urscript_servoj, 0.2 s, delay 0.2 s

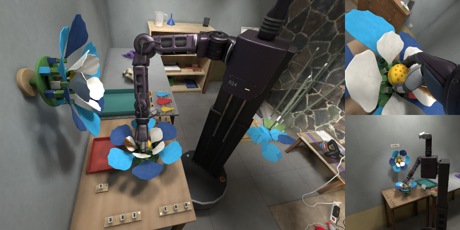R joints 83 61 -138 98 -1 -3 78, 423 -261 146, 1 -1 -100, 73 68 0, 46, tips 12 11 104, 20 71 105, 4 70 105, -8 35 48, -18 35 43. Torso joints 846. Base. Camera 742 70 809, -61 -37 -70, -60 80 10
servoj([1.4570, 1.0638, -2.4154, 1.7059, -0.0182, -0.0451, 1.3536])
rq_move(108)
set_thumb([0.012, 0.011, 0.104])
set_index([0.020, 0.071, 0.105])
set_middle([0.004, 0.070, 0.105])
set_ring([-0.008, 0.035, 0.048])
set_little([-0.018, 0.035, 0.043])
set_torso([0.846])
set_base([0.000, 0.000, 0.0000])

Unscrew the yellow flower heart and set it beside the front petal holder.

servoj([1.3565, 0.9234, -2.2185, 1.3113, -0.5328, 0.7835, 1.1595])
rq_move(155)
set_thumb([0.015, 0.040, 0.097])
set_index([0.019, 0.054, 0.103])
set_middle([0.005, 0.055, 0.102])
set_ring([-0.008, 0.035, 0.047])
set_torso([0.845])
set_base([0.000, 0.000, -0.0005])
